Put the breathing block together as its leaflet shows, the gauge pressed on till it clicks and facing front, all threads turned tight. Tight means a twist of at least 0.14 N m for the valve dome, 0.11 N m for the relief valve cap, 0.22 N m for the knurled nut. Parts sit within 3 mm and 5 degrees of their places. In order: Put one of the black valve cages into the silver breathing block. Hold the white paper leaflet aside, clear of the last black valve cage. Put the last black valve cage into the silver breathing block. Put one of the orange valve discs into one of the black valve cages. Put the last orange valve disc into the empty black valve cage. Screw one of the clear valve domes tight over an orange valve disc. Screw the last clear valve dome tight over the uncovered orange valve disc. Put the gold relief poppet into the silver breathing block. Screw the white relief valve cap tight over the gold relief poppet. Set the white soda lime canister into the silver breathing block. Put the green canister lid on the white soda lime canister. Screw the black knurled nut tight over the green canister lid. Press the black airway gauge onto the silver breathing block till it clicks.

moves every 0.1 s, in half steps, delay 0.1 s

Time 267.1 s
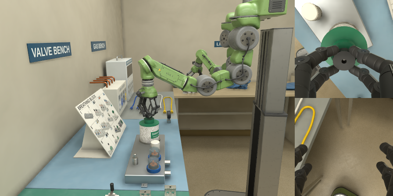C515 R600593740485588546595501530119t519432646i518567647m482567647r482433646e630567643 L499598525500600500419500559015t519515646i518484646m482485646r482516646e571563526

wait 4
Lt499497499i500507498m500506498r500495498
Lt500499500i500502500m500501500r500499500
Lt500501500i500499500m500499500r500501500
L503498499t500501500i500499500m500499500r500501500
Lt500502500i500498500m500498500r500502500
Lt500503500i500497500m500497500r500502500
Lt500508500i500492500m500491500r500507500
Lt499509500i500491500m500490500r500507500
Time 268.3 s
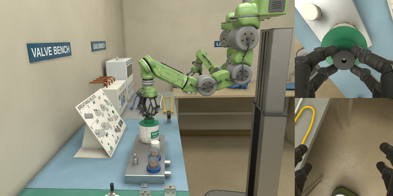C515 R600593740485588546595500530119t519432646i518567647m482567647r482433646e630567643 L499598525500600500419500559022t519519646i518481646m482482646r482520646e571563526

Lt499506500i500494500m500493500
Li500497500r500503500
L501498498500492500500
Re500502500 L501498498500468500500e504488501
L503500499500438500500
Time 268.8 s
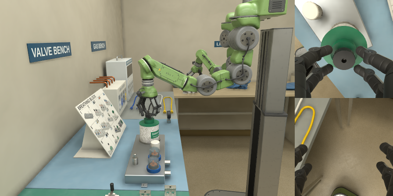C515 R600593740485588546595500530119t519432646i518567647m482567647r482433646e630567643 L499598525500600500416500554037t518527646i518473646m482473646r482526646e571563526

L503500499500412500500
L503500499502398501500
L502498497499390502500
L502498497500388500500
L501498498500390500500
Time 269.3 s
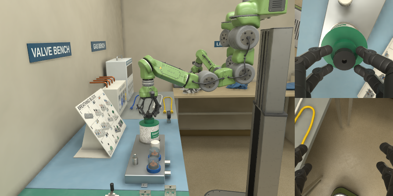C515 R600593740485588546595500530119t519432646i518567647m482567647r482433646e630567643 L499598525500600500405500468037t518527646i518473646m482473646r482526646e573558526

L501498498500392500500
L503500499500390500500
L503498499502388501500
L503498499502388501500
L501498498500390500500
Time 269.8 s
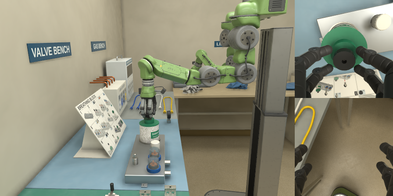C515 R600593740485588546595500530119t519432646i518567647m482567647r482433646e630567643 L499598525500600500481500402037t518527646i518473646m482473646r482526646e575551526

L501498498500390500500
L501500498500390500500e500490500
L501500498500390500500e498502499
L501498498502390501500
L503498499502390501500e500494500
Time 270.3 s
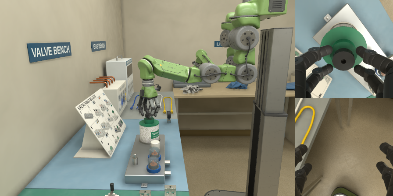C515 R600593740485588546595500530119t519432646i518567647m482567647r482433646e630567643 L499598525500600500576500434037t518527646i518473646m482473646r482526646e575548526

L504498498500390500500e498502499
Re500496500 L503498499500390500500e497504501
L501498498500390500500e497502501
L501500498502388501500e498502499
L501500498502388501500
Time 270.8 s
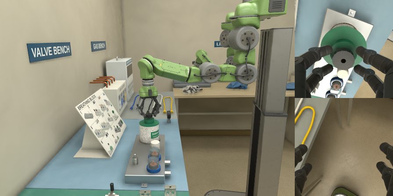C515 R600593740485588546595501530119t519432646i518567647m482567647r482433646e630567643 L499598525500600500595500532037t518527646i518473646m482473646r482526646e575547526

Re500498500 L503498499500388500500e500500500
L504500498500390500500
Re500498500 L501500498500390500500e498502499
L501498498500388500500e497504501
L503498499500388500500e500500500
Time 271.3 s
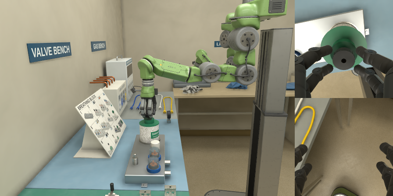C515 R600593740485588546595501530119t519432646i518567647m482567647r482433646e630567643 L499598525500600500508500600037t518527646i518473646m482473646r482526646e575547526

L501498498500404500500
L501500498500444500500
hold
L503498499
hold
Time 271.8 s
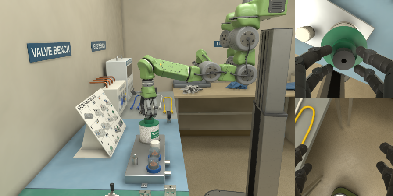C515 R600593740485588546595501530119t519432646i518567647m482567647r482433646e630566643 L499598525500600500463500593037t518527646i518473646m482473646r482526646e575545526

Lt500497500i500504500m500503500r500497500
Lt500491500i500509500m500509500r500492500
Lt500498500i500503500m500504500r500497500
Lm500501500r500500501
Lt500497500i500504500m500503500r500497500
Lt500496500m500505500r500496500
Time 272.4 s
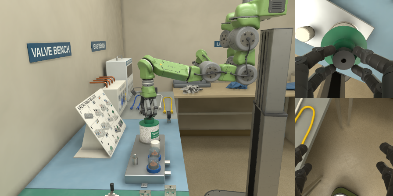C515 R600593740485588546595501530119t519432646i518567647m482567647r482433646e630566643 L499598525500600500463500593029t518523646i518478646m482478646r482522646e576545526

Lt500496500r500495500
Li500503499m500503499r500497499
Lt500495498i500509497m500508497r500492497
hold
L503498499502508501500t500494498i500509497m500507498r500492498
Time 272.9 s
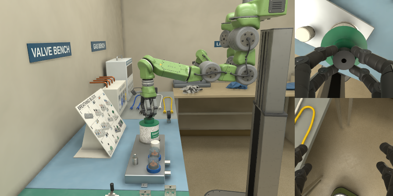C515 R600593740485588546595500530119t519432646i518567647m482567647r482433646e630566643 L499598525500600500463500593019t518518646i518483646m482484646r482517646e576546526

L503498499502534501500t500494498i500511496m500508497r500491497
L501498498500562500500t500493497i500512495m500509496r500489496
L501498498500586500500
L503498499499604502500m500509497
L503498499499610502500t500493498i500513495m500510497r500488496
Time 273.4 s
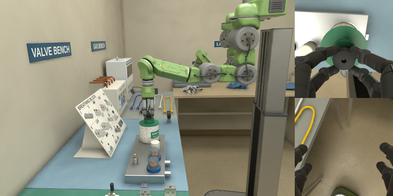C515 R600593740485588546595500530119t519432646i518567647m482567647r482433646e630566643 L499598525500600500516500599017t519517645i518484646m482485645r482516645e575547526

L503498499500610500500t500491497i500515494m500512495r500486494
L503498499500610500500t500490497i500518493m500514494r500485494
L503498499500612500500m500515494
L502498501500612500500m500514494
L502498501500610500500t499491496r500485494
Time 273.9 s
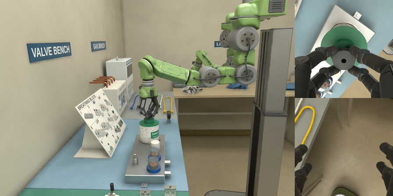C515 R600593740485588546595500530119t519432646i518567647m482567647r482433646e630566643 L499598525500600500594500535016t519515645i518484646m482486645r482515645e575552526

L503498499500610500500
L504498501500612500500
L504498501500612500500
L503498499500610500500
L504498501500610500500e496504499
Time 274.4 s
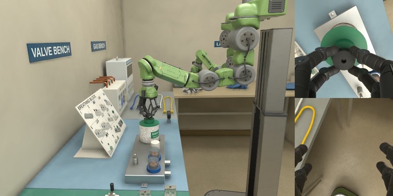C515 R600593740485588546595500530119t519432646i518567647m482567647r482433646e630566643 L499598525500600501570501429015t519515645i518484646m482486645r482515645e573557526

L504498501498610499500e497496501
L504498501499612502500e497496501
L504498501499610502500
Re499502502 L506498499500610500500e499498502
L504498498500612500500e498494499
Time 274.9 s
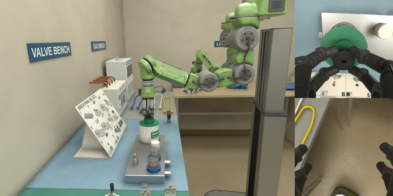C515 R600593740485588546595500530119t519432646i518567647m482567647r482433646e631566642 L499598525499600500483500401015t519516645i518484646m482486645r482515645e573558526

L504498498500612500500e498498499
L504498498499612502500e497502501
L504498498499610502500e497500501
L504498498500610500500e497500501
L504498498500610500500e496500499
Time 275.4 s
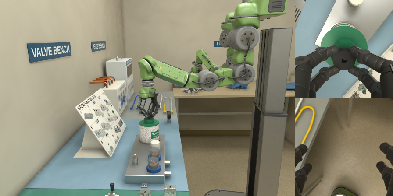C515 R600593740485588546595501530119t519432646i518567647m482567647r482433646e630566643 L499598525500600500406500466015t519516645i518484646m482486645r482515645e573557526

L504498498499610502500e497500501
L504498498499612502500
L501498498500598500500i501517492m501513495r501484493
L501498498500556500500
L501498498500516500500
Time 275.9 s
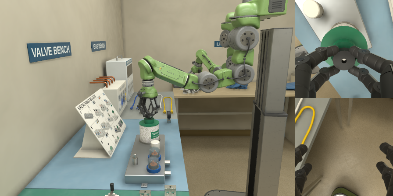C515 R600593740485588546595501530119t519432646i518567647m482567647r482433646e630567643 L499598525500600500418500557015t519516645i518484646m482486645r482515645e573559526

Lt499493498i501513495m501509497r501488496
Lt499494498i501512495m501507497r501490496
Lt500496498i501508497m501505498r501493497
Lt500499499i500502499m500502499r500498499
Lt500501500i500499500m500500499r500501500
Lt500501500m500499500r500501500
Lt500502500i500499500m500499500r500502500
Lt500502500i500498500m500498500r500502500
Lt500508500i500492500m500491500r500508500
Lt500508501i500491500m500489501r500508501
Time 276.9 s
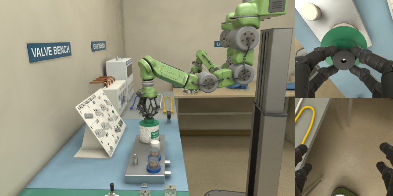C515 R600593740485588546595501530119t519432646i518567647m482567647r482433646e630567643 L499598525500600500419500559021t519519645i518481646m482483645r482518646e573559526

hold
Li500497501m500496501
L503498499500492500500r500502500
L503498499500468500500
L504498498500438500500r500501500
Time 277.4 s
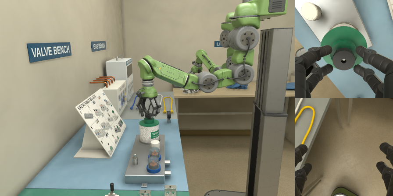C515 R600593740485588546595500530119t519432646i518567647m482567647r482433646e630567643 L499598525500600500418500557038t519527646i518473647m482473646r482526646e573559526

L504500498500412500500
L501498498500396500500
L501500498500390500500
L503500499500390500500
L503498499502390501500
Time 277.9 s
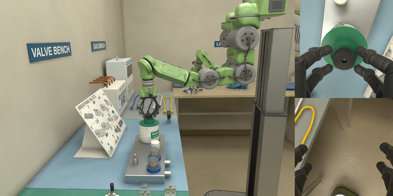C515 R600593740485588546595501530119t519432646i518567647m482567647r482433646e630567643 L499598525500600500402500478038t519527646i518473647m482473646r482527646e574554526

L501498498502390501500
L501500498500390500500
L501498498500390500500
L503498499500390500500
Re500498500 L503498499500390500500e500496500
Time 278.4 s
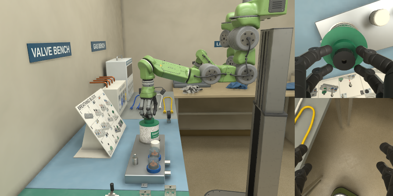C515 R600593740485588546595500530119t519432646i518567647m482567647r482433646e630567643 L499598525500600500470500405038t519527646i518473647m482473646r482527646e575548526

L501500498500390500500
Re500498500 L501500498502390501500e498502499
L501498498502388501500e500504500
L503500499500390500500e497500501
L503498499500390500500e497500501
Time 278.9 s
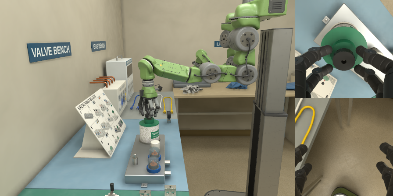C515 R600593740485588546595500530119t519432646i518567647m482567647r482433646e630566643 L499598525500600500568500427038t519527646i518473647m482473646r482527646e576547526

L503498499502390501500e498500499
L501498498502388501500e498500499
Re500498500 L502498497500388500500e497504501
L502500497500388500500
L501500498500390500500
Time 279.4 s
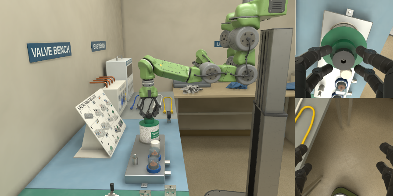C515 R600593740485588546595501530119t519432646i518567647m482567647r482433646e631566642 L499598525500600500597500523038t519527646i518473647m482473646r482527646e576547526

L503498499502390501500
L503498499502390501500
L503500499500388500500
L501498498500390500500
L501498498500390500500
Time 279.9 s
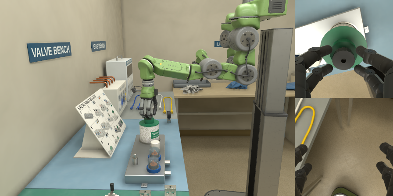C515 R600593740485588546595501530119t519432646i518567647m482567647r482433646e631566642 L499598525500600500528500596038t519527646i518473647m482473646r482527646e576542526

L501498498500404500500
L503498499500446500500
L503498499500484500500
Le497546501
Le497546501
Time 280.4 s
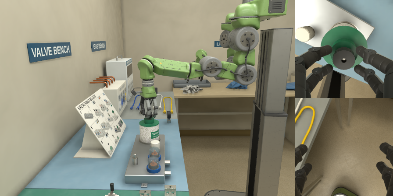C515 R600593740485588546595500530119t519432646i518567647m482567647r482433646e631566642 L499598525500600500463500593038t519527646i518473647m482473646r482527646e576540526

Le501510498
hold
Lt499497500i500505500m500504500r500497500
Lt499491500i500506500m500509500r500491500
Lt500496500i500506500m500505500r500494500
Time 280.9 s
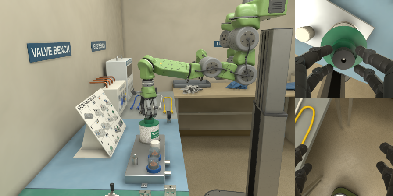C515 R600593740485588546595500530119t519432646i518567647m482567647r482433646e631566642 L499598525500600500463500593034t518525646i518475647m482475646r482525646e576540526

Lt500496500i500506500m500505500r500495500
Lt500499500i500502499m500501500r500499500
Lt500495499i500507498m500507498r500493498
Lt500498500i500503500m500503500r500497500
Lt500497499i500505499m500504499r500496499
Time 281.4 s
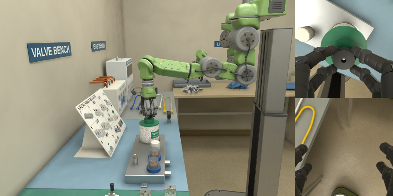C515 R600593740485588546595500530119t519432646i518567647m482567647r482433646e631566642 L499598525500600500464500593021t518519646i518482646m482483646r482517646e576540526

Lt500494498i500510497m500507498r500492498
Lt500491497i500514495m500512496r500488496
Re500498500 L501500498502508501500t500492497e500512500
L501500498502532501500i500513495m500509496
L503500499500562500500m500509496r500489495
L501500498500588500500i500514494
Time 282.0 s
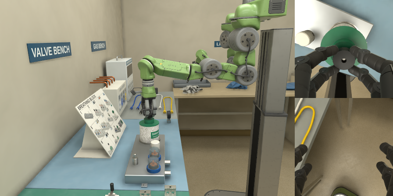C515 R600593740485588546595501530119t519432646i518567647m482567647r482433646e631566642 L499598525500600500480500598017t519517646i518483646m482486645r482516646e576542526

L501498498500604500500i500513495
L503498499500610500500t500492497i500515494m500511496r500487495
L502498501500612500500t499490496i500517493m500512495r500485494
L503498499500612500500i500518492m500514494r500484493
L503498499500610500500
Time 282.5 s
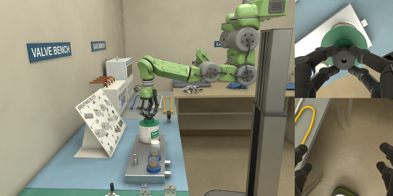C515 R600593740485588546595500530119t519432646i518567647m482567647r482433646e631566642 L499598525500600500571500571016t519516645i518484646m482486645r482515645e576546526

L503498499500610500500
L502498501500612500500r500485494
L503498499500612500500
L504498501500610500500
L504498501500610500500
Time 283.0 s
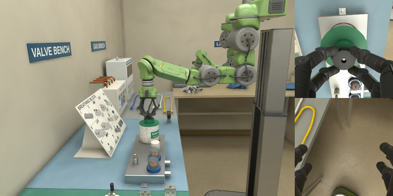C515 R600593740485588546595500530119t519432646i518567647m482567647r482433646e631566642 L499598525500600500596500474016t519516645i518484646m482486645r482515645e575551526

L504498501500612500500
L504498501500610500500
L504498501500612500500
L504498501500610500500
L504498501500610500500
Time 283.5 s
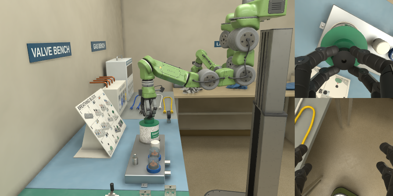C515 R600593740485588546595500530119t519432646i518567647m482567647r482433646e631566642 L499598525500600500525500403016t519516645i518484646m482486645r482515645e574555526

L506498499500612500500e497506501
L506498499500612500500e500498500
L504498498499610502500
Re499502502 L504498498499610502500e499500502
L504498498500610500500
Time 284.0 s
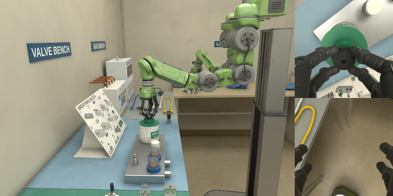C515 R600593740485588546595500530119t519432646i518567647m482567647r482433646e631565642 L499598525499600500428500430016t519516645i518484646m482486645r482515645e573558526

Re499502502 L504498498500612500500e499496502
L504498498500612500500m500512495
L504498498499612502500
L502498497499610502500
L501498498500596500500
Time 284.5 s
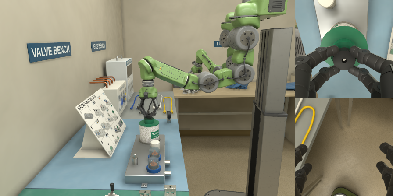C515 R600593740485588546595500530119t519432646i518567647m482567647r482433646e631566642 L499598525499600500404499528016t519516645i518484645m482486645r482515645e573559526

L501498498500554500500
L501498498500518500500
Lt500492497i501515494m501510496r501486494
Lt500494498i501512496m501506498r501490496
Lt500496499i500508498m500504499r500493498
Lt500499500i500502500m500501500r500498500
Lt500501500i500500499m500500499r500501500
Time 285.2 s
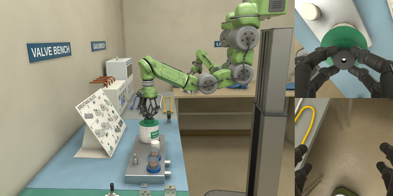C515 R600593740485588546595501530119t519432646i518567647m482567647r482433646e631566642 L499598525500600500419500559018t519517646i518483646m482485645r482516646e572561526

Li500499499m500499499
Lt499502499i500499499m500499499r500502499
Lt499503500i500498500m500498500r500502500
Lt499508500i500493500m500492501r500508500
Lt500509501i500491501m500489502r500509501
Lt500505501i500494501m500489502r500507501
Lm500495501
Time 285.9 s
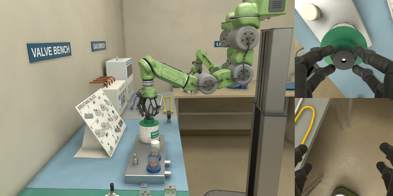C515 R600593740485588546595500530119t519432646i518567647m482567647r482433646e631566642 L499598525500600500419500559035t518526646i518475646m482476646r482525646e572561526

L503500499500492500500m500499500
L503498499500466500500
L503498499500438500500
L501498498500414500500
L501500498500398500500t500501500
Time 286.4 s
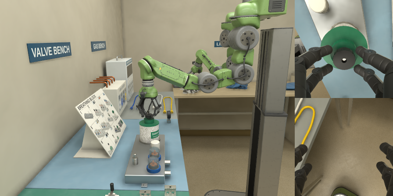C515 R600593740485588546595500530119t519432646i518567647m482567647r482433646e631566642 L499598525500600500404500529037t518526647i518473647m482473647r482526646e573559526

L503500499500392500500
L503498499502392501500
L501498498502392501500
L502498497500392500500
L504500498500390500500
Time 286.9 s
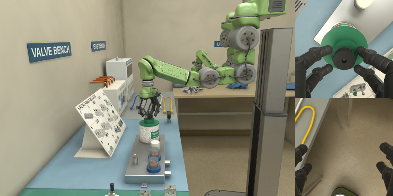C515 R600593740485588546595501530119t519432646i518567647m482567647r482433646e631566642 L499598525500600500425500434038t518527647i518473647m482473647r482526646e574554526

L503500499500390500500
L501498498500390500500
L501498498500392500500
L501498498500392500500e500494500
L503500499502392501500
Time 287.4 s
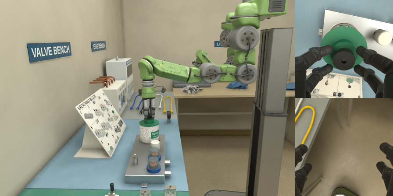C515 R600593740485588546595500530119t519432646i518567647m482567647r482433646e631566642 L499598525500600500519500402038t518527647i518473647m482473647r482526646e576548526

L503500499502390501500e498500499
L501498498500390500500
L501498498500390500500
L503498499502390501500
L503500499502390501500
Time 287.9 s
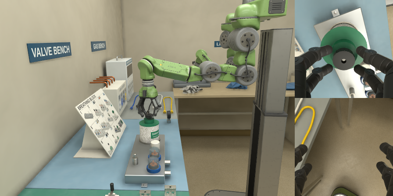C515 R600593740485588546595500530119t519432646i518567647m482567647r482433646e630567643 L499598525500600500594500467038t518527647i518473647m482473647r482526646e576545526

L501500498500390500500
L501498498500392500500
L501498498502390501500
L501498498502392501500
L504498498500392500500
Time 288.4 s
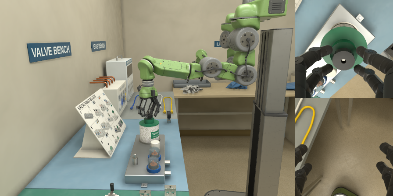C515 R600593740485588546595500530119t519432646i518567647m482567647r482433646e630567643 L499598525500600500576500565038t518527647i518473647m482473647r482526646e576540526

L504498498500390500500
L503500499500404500500
L501500498500446500500
hold
hold
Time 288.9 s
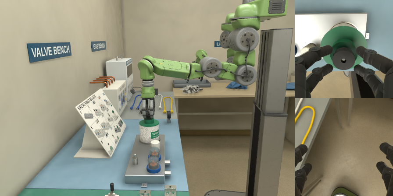C515 R600593740485588546595501530119t519432646i518567647m482567647r482433646e630567643 L499598525500600500511500599038t518527647i518473647m482473647r482526646e576540526

Lt500499500i500501500m500501500r500499500
L503498499t500493500i500507500m500507500r500494500
Lt500488500i500511500m500512500r500489500
Lt500494499i500509498m500509498r500491498
Lt500499500i500501500m500501500r500499500
Lt501500500i500501500m500503500r500498500
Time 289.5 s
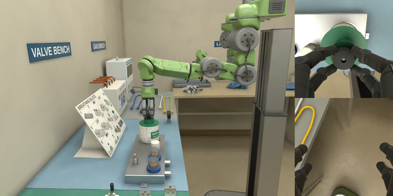C515 R600593740485588546595501530119t519432646i518567647m482567647r482433646e630567643 L499598525500600500511500599021t518519647i518481647m482482646r482518646e576540526

Lt500489497i500515495m500514496r500486496
Lt500478490i500531485m500530486r500471486
Lt500476488i500535481m500533482r500467482
L501498498500518500500t499483492i500527486m500524487r500475487
L501496498502544501500i500527486m500523488
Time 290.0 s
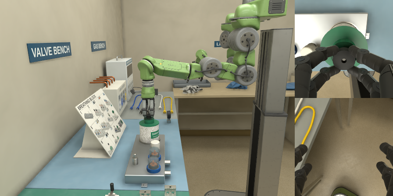C515 R600593740485588546595500530119t519432646i518567647m482567647r482433646e630567643 L499599525500600500513500599014t520514645i518484646m482488645r482513645e576540526

L502496501502570501500t498482491i500530484m500525486r500473485
L502496501500590500500t499485493i500525488m500520490r500478489
L502496501500600500500i500526488
L502496501500602500500t499482492i500529485m500523487r500475487
L502496501500602500500t498480490i500532482m500527485r500471484
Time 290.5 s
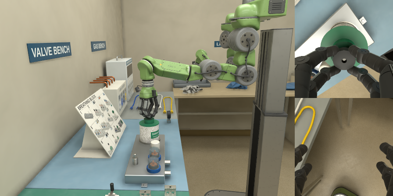C515 R600593740485588546595500530119t519432646i518567647m482567647r482433646e630567643 L499599524500600500578500562014t520515645i518484646m482488645r482514645e576543526

L503496502500602500500t498479490i500534481m500528484r500470483
L503496502502604501500i500533482
L503496502502604501500t498480490i500532482m500527484
L504496501500602500500i500532483m500527485r500472484
L504496501500602500500
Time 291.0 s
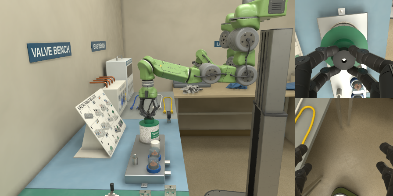C515 R600593740485588546595500530119t519432646i518567647m482567647r482433646e630567643 L499599525500600500596500471014t520514645i518484646m482488645r482513645e576548526

L504496501500604500500
L506496502500604500500t498481491i501531484m501526486r501472485
L506496502500604500500
L504496501500602500500
L506496499500602500500
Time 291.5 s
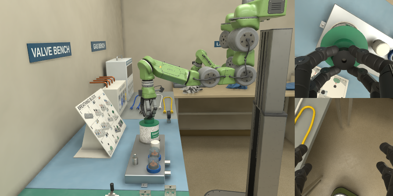C515 R600593740485588546595500530119t519432646i518567647m482567647r482433646e630567643 L499599525500600500529500404014t520514645i518484646m482488645r482513645e575552526

L506496499500604500500t498482491i501530484m501524486r501473485
L506496499500604500500i501530484m501523487r501474486
L507496497499604502500i500529485
L505496496499590502500t497483492i500528486r500476487
L505496496498570499500t497485493i500527487m500520489r500477488
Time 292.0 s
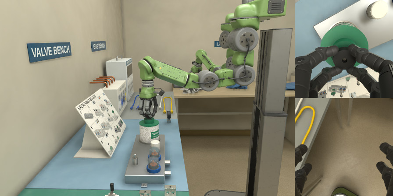C515 R600593740485588546595500530119t519432646i518567647m482567647r482433646e630567643 L499599525499600501440500420013t522513645i518484646m482491644r482512645e574557526

L505496496498558499500t496487494i500525488m500518490r500479490e496498499
L503496495500554500500i500524489m500517491r500480490
L503496495500538500500t497488494i500523489m500516491r500481491e500492500
Re498506503 Lt497488495i500522490m500515492r500482492
Lt497489495
